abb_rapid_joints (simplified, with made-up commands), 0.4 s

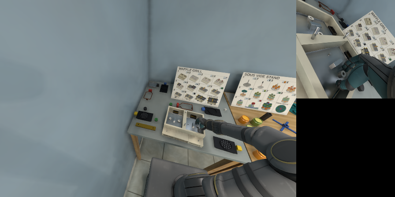R joints 73 27 52 130 48 1 -88, 444 -102 49, 2 -3 -100, 99 16 1, 35, tips 13 15 104, 20 63 106, 5 62 106. Torso joints 580. Base. Camera 19 176 694, 69 15 -71, 21 -98 0
MoveAbsJ [73.1,26.8,51.7,130.2,48.0,1.3,-87.9], v10, fine, tool0;
g_MoveTo 35.2;
Set_thumb [12.7,14.9,104.3];
Set_index [20.1,63.0,105.7];
Set_middle [5.4,62.5,105.6];
Set_torso [579.8];
Set_base [0.0,0.0,0.0];

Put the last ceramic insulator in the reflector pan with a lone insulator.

MoveAbsJ [64.9,13.5,43.4,128.7,47.0,11.7,-76.8], v150, fine, tool0;
g_MoveTo 34.6;
Set_thumb [12.6,15.4,104.1];
Set_index [20.0,63.1,105.7];
Set_middle [5.3,62.6,105.5];
